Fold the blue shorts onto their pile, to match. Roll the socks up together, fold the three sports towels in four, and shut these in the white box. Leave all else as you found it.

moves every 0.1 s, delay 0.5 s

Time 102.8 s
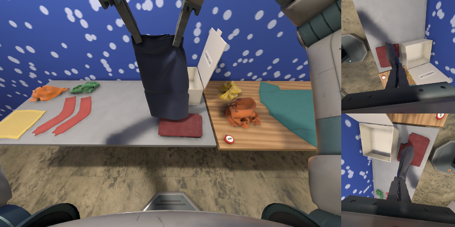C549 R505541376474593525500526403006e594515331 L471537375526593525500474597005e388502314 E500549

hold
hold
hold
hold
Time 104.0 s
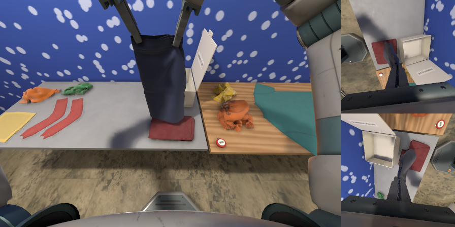C549 R505541376474593525500526403006e592515330 L471537376526593525500474597005e386502313 E500549

hold
hold
hold
hold
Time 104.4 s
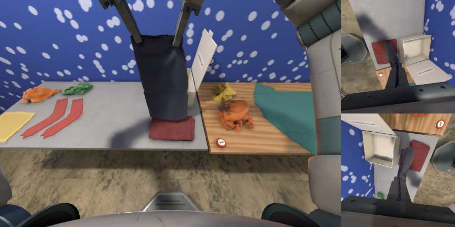C549 R505541376474593525500526403006e593515330 L471537376526593525500474597005e386502313 E500549

hold
hold
hold
hold
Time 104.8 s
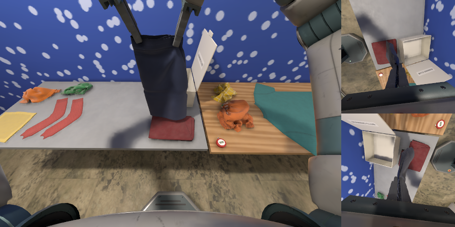C549 R505541376474593525500526403006e593515330 L471537376526593525500474597005e386502313 E500549

hold
hold
hold
hold
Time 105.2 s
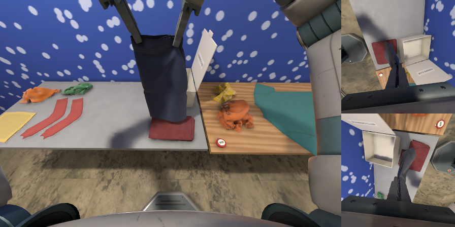C549 R505541376474593525500526403006e593515330 L471537376526593525500474597005e386502313 E500549

hold
hold
hold
hold
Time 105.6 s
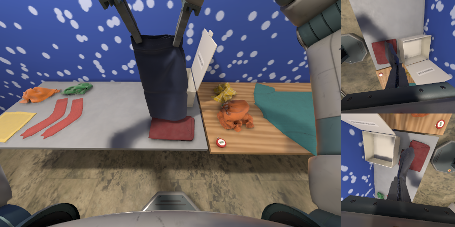C549 R505541376474593525500526403006e593515330 L471537376526593525500474597005e386502313 E500549

hold
hold
hold
hold
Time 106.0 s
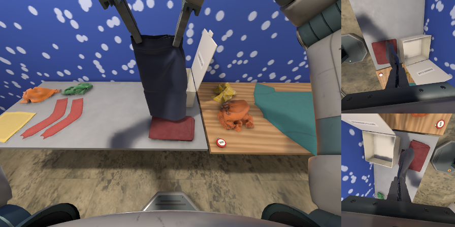C549 R505541376474593525500526403006e593515330 L471537376526593525500474597005e386502313 E500549

hold
hold
hold
hold
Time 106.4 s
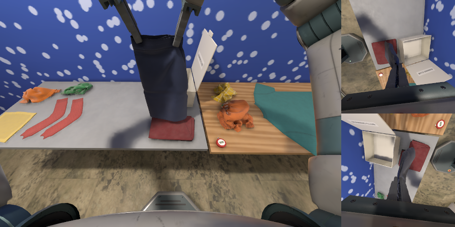C549 R505541376474593525500526403006e593515330 L471537376526593525500474597005e386502313 E500549

hold
hold
R501498505 L501500506
R501499513 L501501514
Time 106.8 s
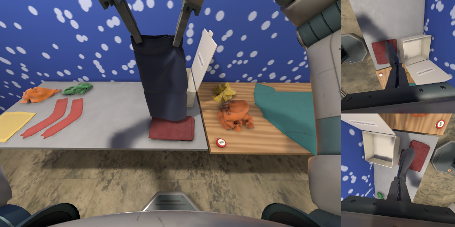C549 R505541376474593525500526403006e593515330 L471537376526593525500474597005e386502313 E500549

R501499521 L501502523
R501500526 L501502528
R501500529 L501502531
R502499529 L501502531
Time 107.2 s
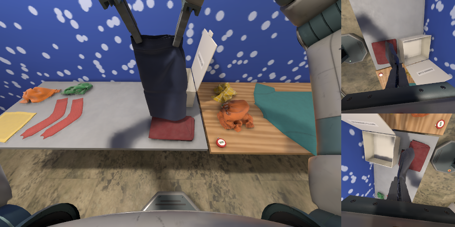C549 R505541377474593525500526403006e593515330 L471537376526593525500474597005e387502314 E500549

R502499527 L501502529e519504513
R502499524 L501502526e519503512
R501500518 L501503520e515503509
R501500512 L501505513
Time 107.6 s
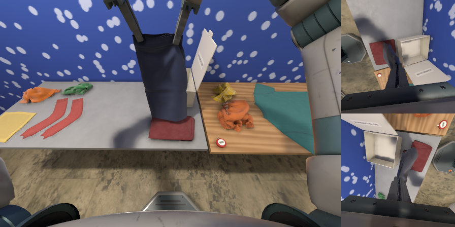C549 R505541386474593525500525403006e589516332 L471538386526593524501475597005e392504318 E500549

R501502504 L500507505
R500505497 L500509497
R500511491 L500512491
R500515487 L500514487
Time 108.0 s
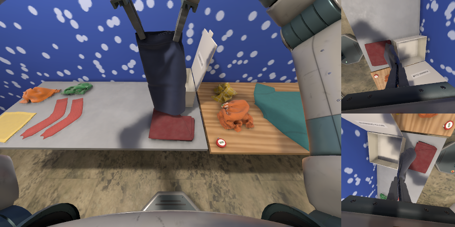C549 R505542394474593525500525403006e584517333 L471539395526593524501475597005e397505322 E500549

R501517485 L500516485
R501516483e512509500 L501516483
R501514481 L501514481
R501512478 L501512478
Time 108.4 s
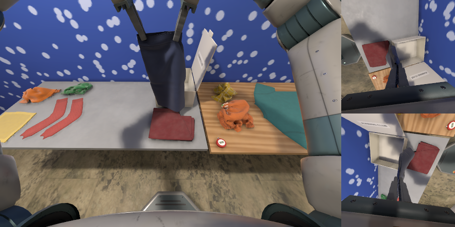C549 R505543396474593525500526403006e585518333 L471543397526593525500474597005e396507322 E500549

R500511474 L500511474
R501510472 L500510472
R500510471 L500511471e487502492
R501511472 L500511472
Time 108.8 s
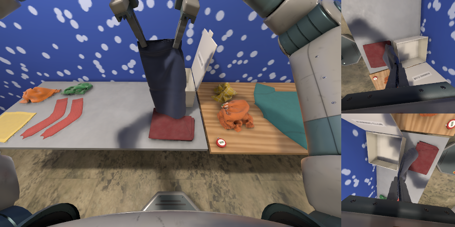C549 R506550392474593526499526404006e590522333 L471549392526593525500474596005e391509321 E500549

R501513473 L501513473
R500515473 L501515474
R500517474 L501518474
R500519474e510508498 L500519475
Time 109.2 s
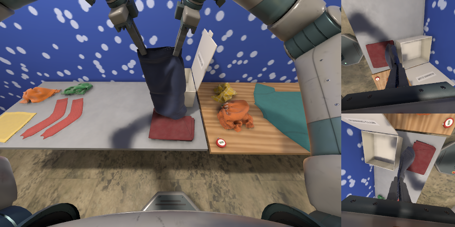C549 R505554383474593526500527404006e595524332 L471553384526593526500473596005e385511318 E500549

R501519476 L500519475
R501518477 L500519477
R501516480 L501516480
R500513484 L501513484e495503498
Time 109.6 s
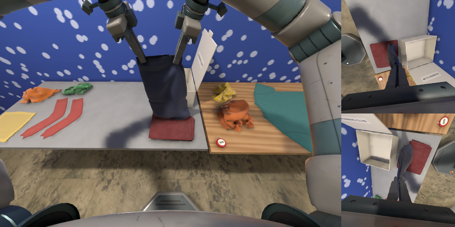C549 R505559374474593526499527404006e599527332 L471558375526593526500474596005e381512315 E500549

R501508490 L500507489
L500503494
R501499497
hold
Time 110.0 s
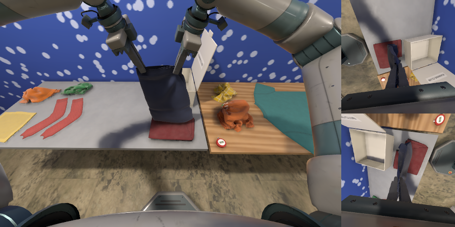C549 R505566366474593526500527404006e602529331 L471565367526593525500474596005e377515314 E500549

hold
hold
hold
hold
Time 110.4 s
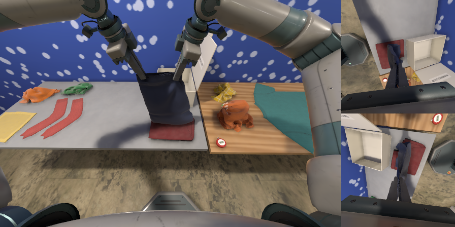C549 R505570363474593525500526403006e603531331 L471569363526593525500474597005e376515313 E500549

hold
hold
hold
hold
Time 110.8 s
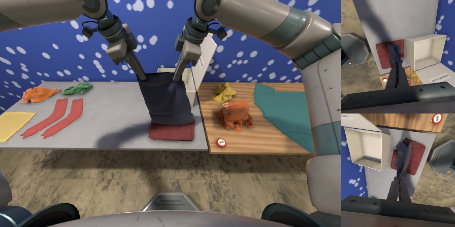C549 R505570362474593525500526403006e603531331 L471569363526593525500474597005e376515313 E500549

hold
hold
hold
hold
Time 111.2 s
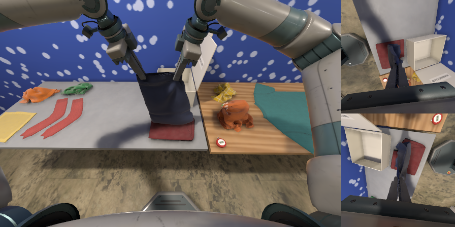C549 R505570362474593525500526403006e603531331 L471569363526593525500474597005e376515313 E500549

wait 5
R500498492 L500499492
R500498485 L500498485
R499498478 L500498478
R499498474 L499498474
R499498471 L499499471
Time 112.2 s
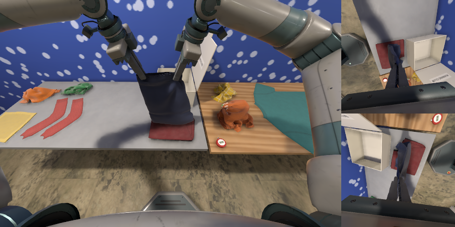C549 R505570362474593525500526403006e603531331 L471569363526593525500474597005e376515313 E500549

R500498470 L499499470
R499498470 L499498471
R499499472 L499498472e495494492
R499499476 L500498476
